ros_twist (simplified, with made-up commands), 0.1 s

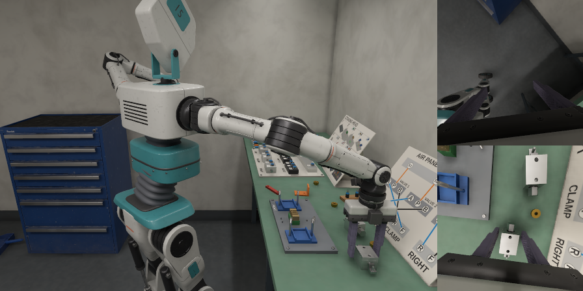R 283 -684 27, 0 0 -100, 69 -72 0, 62. L 345 369 210, 0 0 -100, 98 17 0, 128. Base. Camera -550 -954 602, 65 70 -29, 73 -68 -2

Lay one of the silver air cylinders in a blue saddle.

right_twist: {linear: {x: 0.000, y: 0.000, z: 0.000}, angular: {x: 0.00, y: 0.00, z: 0.00}}
right_gripper: {position: 0.032}
left_twist: {linear: {x: 0.000, y: 0.000, z: 0.000}, angular: {x: 0.00, y: 0.00, z: 0.00}}
left_gripper: {position: 0.128}
cmd_vel: {linear: {x: 0.000, y: 0.000}, angular: {z: 0.00}}
